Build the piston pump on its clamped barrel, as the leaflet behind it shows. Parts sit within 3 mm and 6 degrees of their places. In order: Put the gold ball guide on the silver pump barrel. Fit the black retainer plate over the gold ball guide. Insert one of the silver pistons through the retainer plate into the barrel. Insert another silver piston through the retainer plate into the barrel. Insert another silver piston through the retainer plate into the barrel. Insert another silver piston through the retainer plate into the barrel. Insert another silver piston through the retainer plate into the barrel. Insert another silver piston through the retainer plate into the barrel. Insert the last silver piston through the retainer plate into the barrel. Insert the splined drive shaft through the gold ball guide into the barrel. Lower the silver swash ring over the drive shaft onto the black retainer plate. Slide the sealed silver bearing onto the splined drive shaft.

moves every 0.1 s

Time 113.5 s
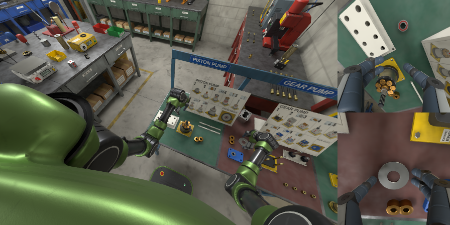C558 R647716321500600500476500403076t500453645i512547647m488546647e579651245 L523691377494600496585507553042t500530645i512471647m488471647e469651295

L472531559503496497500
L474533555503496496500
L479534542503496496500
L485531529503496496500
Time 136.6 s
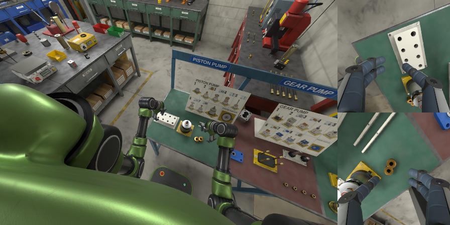C558 R564687324500600500546500411062t500460645i512539647m488539646e556657227 L482687361500600500575500566036t500527646i512474647m488474647e454657268

L500499499
hold
hold
hold
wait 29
done
